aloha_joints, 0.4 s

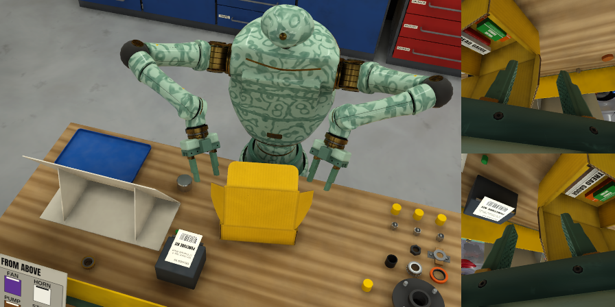R joints 135 51 -117 117 -111 56 8, 557 -169 181, 54 32 -78, -69 70 -19, 59. L joints 139 52 -118 129 -123 68 28, 515 172 182, 59 -20 -79, 53 83 19, 53. Torso joints 252. Base. Camera 1490 83 1359, -65 -12 -75, -20 98 1
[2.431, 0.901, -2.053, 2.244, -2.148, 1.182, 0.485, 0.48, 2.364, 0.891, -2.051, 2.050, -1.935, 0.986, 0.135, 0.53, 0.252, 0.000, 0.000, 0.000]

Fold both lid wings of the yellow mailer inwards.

[2.358, 0.782, -2.035, 2.101, -2.155, 1.144, 0.500, 0.27, 2.312, 0.754, -2.048, 1.923, -1.930, 0.928, 0.190, 0.27, 0.252, 0.000, 0.000, 0.000]
